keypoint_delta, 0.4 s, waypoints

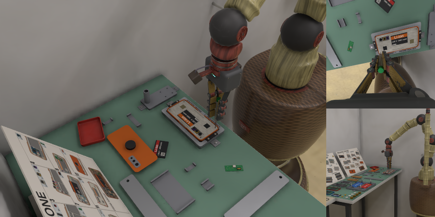R 133 627 580, 1 100 0, -46 0 89, 10. Base. Camera 1567, -3 72 69, 100 4 0

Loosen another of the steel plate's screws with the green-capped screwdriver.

R499498499496499510505499493 B500499500
